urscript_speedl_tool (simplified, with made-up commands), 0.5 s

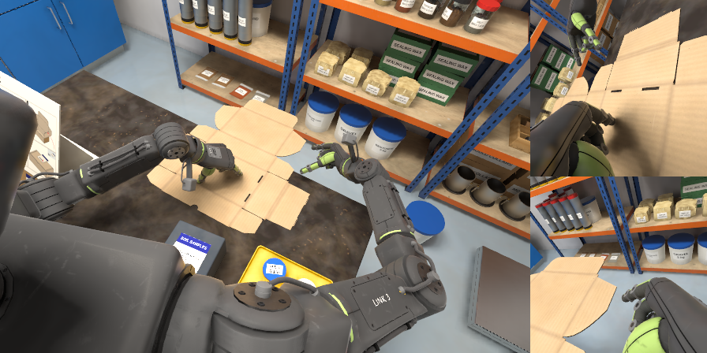R 185 670 561, -76 61 23, 39 14 91, 72, tips 15 -12 123, 15 105 124, 6 44 75, -10 40 66, -21 39 60. L -77 686 492, -6 98 17, -96 -1 -29, 72, tips 15 12 123, 16 -105 124, 6 -44 75, -10 -40 66, -22 -39 60. Base. Camera 702, 6 81 59, 100 -7 0

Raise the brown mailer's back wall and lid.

right: speedl(in_tool([0.000, 0.000, 0.000, 0.00, 0.00, 0.00]), a=5)
right: rq_move(64)
right: set_thumb([0.000, 0.000, 0.000])
right: set_index([0.000, 0.000, 0.000])
right: set_middle([0.000, 0.000, 0.000])
right: set_ring([0.000, 0.000, 0.000])
right: set_little([0.000, 0.000, 0.000])
left: speedl(in_tool([0.003, 0.002, 0.013, 0.00, 0.01, 0.00]), a=5)
left: rq_move(64)
left: set_thumb([0.000, 0.000, 0.000])
left: set_index([0.000, 0.000, 0.000])
left: set_middle([0.000, 0.000, 0.000])
left: set_ring([0.000, 0.000, 0.000])
left: set_little([0.000, 0.000, 0.000])
set_base([0.000, 0.000, 0.000])
